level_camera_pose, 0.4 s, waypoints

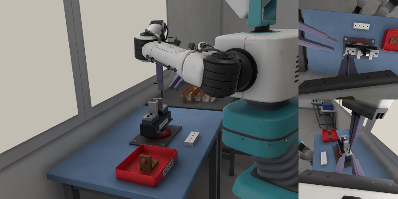R 101 304 1260, -61 58 -54, -66 0 75, 24. L 35 289 1215, 0 100 -1, -18 0 -98, 4. Base. Camera 1355, -2 27 96, 100 6 0
R525576565439558446434500575024 L509572554500600499482500402004 B500500500

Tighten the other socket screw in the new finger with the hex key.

L509572553501600500571499429000
